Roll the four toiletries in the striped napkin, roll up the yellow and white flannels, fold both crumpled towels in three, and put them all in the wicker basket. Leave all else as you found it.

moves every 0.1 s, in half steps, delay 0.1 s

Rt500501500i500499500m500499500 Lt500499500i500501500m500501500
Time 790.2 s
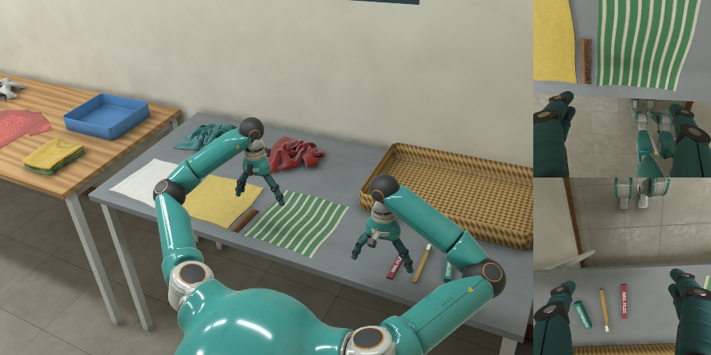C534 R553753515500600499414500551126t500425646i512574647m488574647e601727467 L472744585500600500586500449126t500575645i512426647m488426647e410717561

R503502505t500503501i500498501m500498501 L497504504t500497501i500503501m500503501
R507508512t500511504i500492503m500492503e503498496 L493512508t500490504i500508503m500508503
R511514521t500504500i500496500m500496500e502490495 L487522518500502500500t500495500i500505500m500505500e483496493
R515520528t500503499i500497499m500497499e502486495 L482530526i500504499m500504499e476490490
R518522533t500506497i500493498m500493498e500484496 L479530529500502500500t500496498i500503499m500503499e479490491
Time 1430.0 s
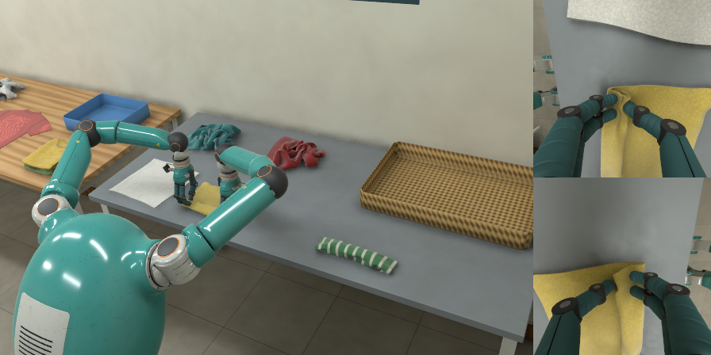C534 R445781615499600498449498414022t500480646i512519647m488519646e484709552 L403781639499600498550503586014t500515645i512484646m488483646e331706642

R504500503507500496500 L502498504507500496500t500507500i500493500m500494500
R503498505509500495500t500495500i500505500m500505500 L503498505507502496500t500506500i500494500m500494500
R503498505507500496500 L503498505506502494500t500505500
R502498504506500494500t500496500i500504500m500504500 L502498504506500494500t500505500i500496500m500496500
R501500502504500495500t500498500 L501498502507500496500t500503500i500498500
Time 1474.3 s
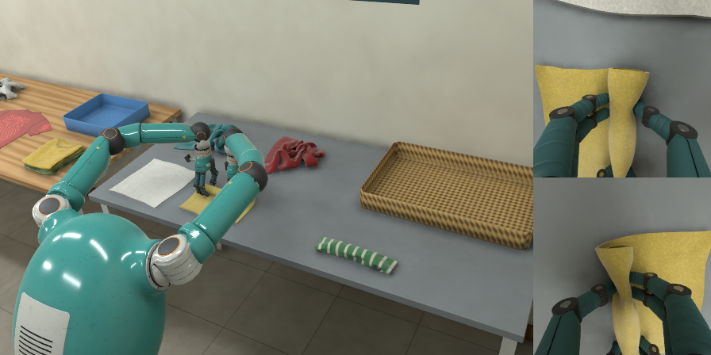C534 R449783640496600494450493414008t500489641i512514643m488514643e469716571 L419782655496600494550507586028t500523645i512478646m488477646e350714639

Rt500497503i500501502m500501502 Lt500498500i500502500m500503500
Rt500496502
Rt500497502i500501501m500501501 Lt500502501m500499501
hold
Rt500498501 Lt500501501
Lt500501501
Ri500501501m500500501 Li500499500
Rt500497501i500502501m500502501 Lt500502500m500498500
R500500500502498499500t500496501i500503501m500503501 L500500500502500499500t500503500i500497500m500497500
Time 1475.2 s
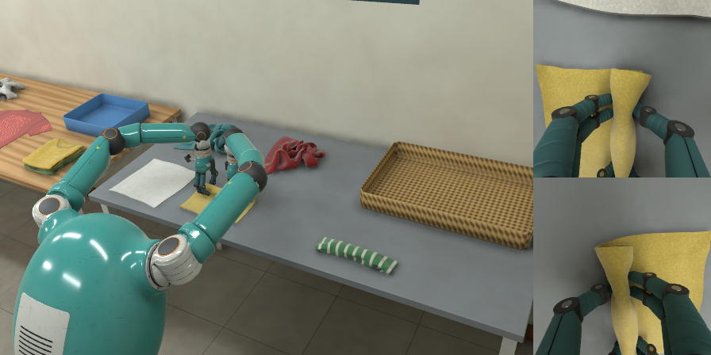C534 R449783640496600494450493414016t500483645i512517646m488517646e469716571 L419782655496600494550507586023t500520645i512480646m488481646e350714639

Rt500488500i500511500m500511500 L499498498t500509501i500492501m500491501
R499496498502500499500t500496500i500504500m500503500 L499496498502500499500t500504501i500496501m500496501
R499494498504500498500t500490500i500510500m500510500e501486497 L499494498504500498500t500510500i500490500m500490500
R499492498t500497500i500503500m500503500 L499492498t500503500i500497500m500497500
R499482498504500498500t500491500i500509500m500509500 L499482498504498498500t500506500i500493500m500493500
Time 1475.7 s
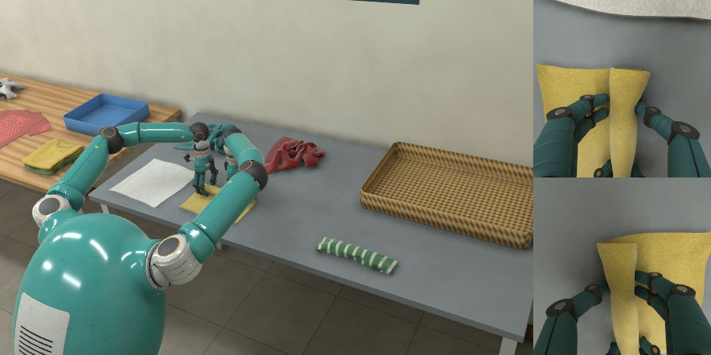C534 R449782640498600496450495413037t500472645i512526647m488526647e469714570 L419781655498600496551505586042t500530646i512471646m488471647e348712639

R499472498504500498500t500497500i500503500m500503500 L499472498504498498500t500502500i500497500m500497500
R499466498504500498500t500494500i500506500m500506500 L501468497504500498500t500504500i500496500m500496500
R498466496503500496500t500497500i500503500m500503500 L498466496504500498500t500502500i500498500m500498500
R497468490503500496500t500498500 L493468492504500498500i500499500
R495472482504500498500i500499500m500499500 L488470486t500498500i500503500m500502500
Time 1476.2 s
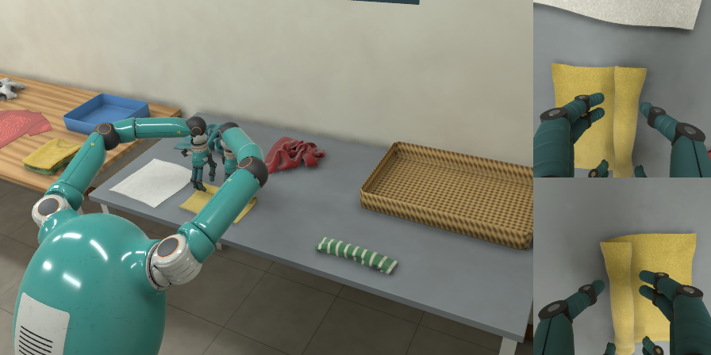C534 R448774639500600499450499413048t500467645i512532647m488532647e470709568 L419773654500600500550501587049t500534646i512467647m488468647e346707638

R492480468t500505499i500496499m500496499 L479480477t500495499m500504499
R490488456t500502500i500498500m500497500e524480469 L469490472500500500500t500497500i500502500m500503500
R488494452t500504500i500497500m500497500e525482466 L466494466t500496499i500503499m500503499
R488496452t500511498i500492499m500491499e521482468 L465494464t500489497i500509498m500509498
R488500452t500501500i500499500m500499500 L466500466t500499500i500501500m500501500e464482501
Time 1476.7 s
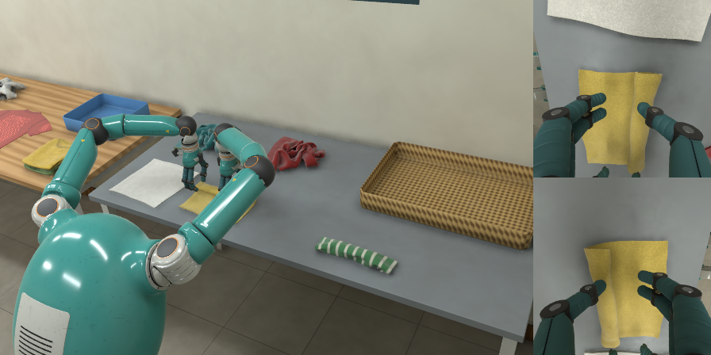C534 R446771628501600501450501413039t500472645i512528646m488527646e476704559 L411770646500600500550500587038t500527645i512472646m488472646e336702639

R490506456t500507499i500494499m500494499 L468506470t500493499i500505500m500505500
R490514460t500499502i500500501m500500501 L473514471t500502502i500500501m500500501
R492522464t500503500i500497500m500497500 L474522473t500497500i500502500m500502500
R493522465t500499501i500500501m500501501 L475524475t500502501i500501501m500500501
R494522467 L476522477
